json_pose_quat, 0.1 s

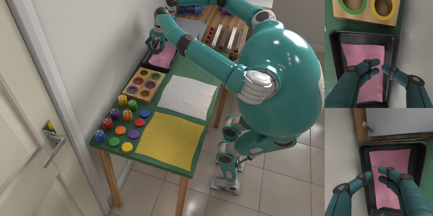R 610 -288 80, 17 0 -98, -98 -1 -17, 13, tips 0 -24 146, 12 6 145, -12 6 146. L 613 -132 77, 16 0 -99, 99 0 16, 3, tips 0 14 139, 12 -5 145, -12 -6 145. Base. Camera 181 1010 1009, 21 -62 -76, -94 -33 1
{"right": {"position": [0.610, -0.288, 0.080], "rotation": [0.061, -0.706, 0.703, -0.062], "gripper": 0.013, "thumb": [0.000, -0.024, 0.146], "index": [0.012, 0.006, 0.145], "middle": [-0.012, 0.006, 0.146]}, "left": {"position": [0.613, -0.132, 0.077], "rotation": [0.057, 0.704, 0.705, 0.057], "gripper": 0.003, "thumb": [0.000, 0.014, 0.139], "index": [0.012, -0.005, 0.145], "middle": [-0.012, -0.006, 0.145]}, "base": [0.000, 0.000, 0.000]}

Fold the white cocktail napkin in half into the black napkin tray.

{"right": {"position": [0.607, -0.285, 0.081], "rotation": [0.060, -0.706, 0.703, -0.059], "gripper": 0.018, "index": [0.012, 0.015, 0.146], "middle": [-0.012, 0.015, 0.146]}, "left": {"position": [0.610, -0.130, 0.077], "gripper": 0.011, "thumb": [0.000, 0.020, 0.142], "index": [0.012, -0.015, 0.146], "middle": [-0.012, -0.016, 0.146]}}
